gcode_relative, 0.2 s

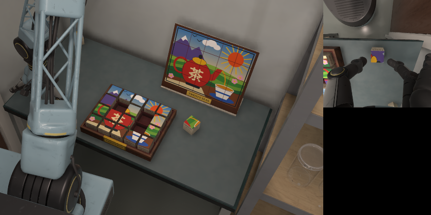R 487 253 93, 1 0 -100, 18 98 1, 57, tips 0 -41 176, 30 125 157, 0 39 178, -30 125 157. Base. Camera -281 -322 1242, 60 12 -79, 27 -96 6

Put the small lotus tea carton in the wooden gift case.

G91 G1 X-0.1 Y0.4 Z-4.5 A-0.1 B-0.1 C0.2 S57.5
M100 (index) 0.0 -1.4 1.0
